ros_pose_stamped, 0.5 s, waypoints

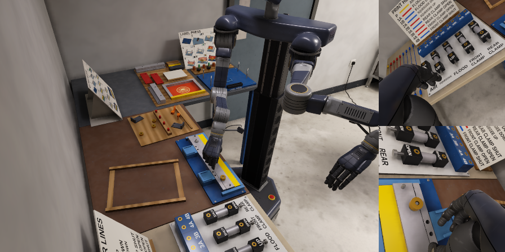R 496 78 83, -1 0 -100, 94 35 -1, 17, tips 15 22 124, 16 66 125, 6 43 74, -10 40 66, -22 40 59. L 401 561 273, 0 0 -100, -92 38 0, 96, tips 15 12 123, 21 -106 124, 4 -106 125, -13 -107 122, -28 -104 102. Base. Camera 1257 632 1014, -58 -55 -60, -68 73 -1
right_pose: {position: {x: 0.4964, y: 0.0778, z: 0.0832}, orientation: {x: -0.571, y: -0.821, z: 0.005, w: 0.005}}
right_gripper: {position: 0.0174}
right_thumb: {thumb_x: 0.0150, thumb_y: 0.0224, thumb_z: 0.1242}
right_index: {index_x: 0.0160, index_y: 0.0662, index_z: 0.1247}
right_middle: {middle_x: 0.0063, middle_y: 0.0432, middle_z: 0.0744}
right_ring: {ring_x: -0.0095, ring_y: 0.0401, ring_z: 0.0661}
right_little: {little_x: -0.0216, little_y: 0.0395, little_z: 0.0592}
left_pose: {position: {x: 0.4007, y: 0.5609, z: 0.2732}, orientation: {x: 0.555, y: -0.832, z: 0.001, w: 0.003}}
left_gripper: {position: 0.0960}
left_thumb: {thumb_x: 0.0151, thumb_y: 0.0120, thumb_z: 0.1231}
left_index: {index_x: 0.0211, index_y: -0.1057, index_z: 0.1242}
left_middle: {middle_x: 0.0040, middle_y: -0.1062, middle_z: 0.1253}
left_ring: {ring_x: -0.0125, ring_y: -0.1069, ring_z: 0.1215}
left_little: {little_x: -0.0281, little_y: -0.1044, little_z: 0.1022}
base: {forward: 0.0000, left: 0.0000, turn_left: 0.000}

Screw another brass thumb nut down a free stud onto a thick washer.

right_pose: {position: {x: 0.4733, y: -0.1171, z: 0.0957}, orientation: {x: -0.608, y: -0.794, z: 0.002, w: 0.006}}
right_gripper: {position: 0.0196}
right_thumb: {thumb_x: 0.0151, thumb_y: 0.0225, thumb_z: 0.1242}
right_index: {index_x: 0.0149, index_y: 0.0713, index_z: 0.1255}
right_middle: {middle_x: 0.0062, middle_y: 0.0433, middle_z: 0.0746}
right_ring: {ring_x: -0.0095, ring_y: 0.0401, ring_z: 0.0662}
right_little: {little_x: -0.0212, little_y: 0.0394, little_z: 0.0585}
left_pose: {position: {x: 0.4010, y: 0.5599, z: 0.2736}, orientation: {x: 0.555, y: -0.832, z: 0.000, w: 0.002}}
base: {forward: 0.0001, left: 0.0001, turn_left: 0.000}
